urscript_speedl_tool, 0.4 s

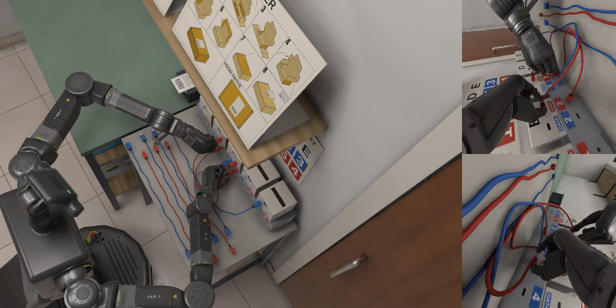R 101 1497 598, 78 47 42, -48 0 88, 15, tips 15 26 124, 15 68 125, 6 44 71, -10 41 63, -22 39 57. L 50 1416 694, 71 57 41, -50 0 87, 5, tips 16 -33 125, 16 -61 126, 7 -45 62, -10 -43 56, -22 -42 51. Base. Camera 1544, 8 91 41, 100 -8 0

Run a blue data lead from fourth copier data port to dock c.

speedl(in_tool([-0.019, -0.024, -0.158, 0.36, 0.21, 0.22]), a=5) # right
rq_move(218) # right
set_thumb([-0.001, 0.003, -0.001]) # right
set_index([0.000, -0.003, -0.001]) # right
set_middle([0.000, 0.000, 0.007]) # right
set_ring([0.000, 0.000, 0.005]) # right
set_little([0.001, 0.000, 0.007]) # right
speedl(in_tool([0.061, 0.021, -0.125, -0.36, -0.01, -0.22]), a=5) # left
rq_move(218) # left
set_thumb([0.000, 0.010, 0.001]) # left
set_index([-0.001, -0.007, -0.001]) # left
set_middle([-0.001, 0.006, 0.018]) # left
set_ring([0.000, 0.005, 0.014]) # left
set_little([0.002, 0.007, 0.014]) # left
set_base([0.000, 0.000, 0.000])
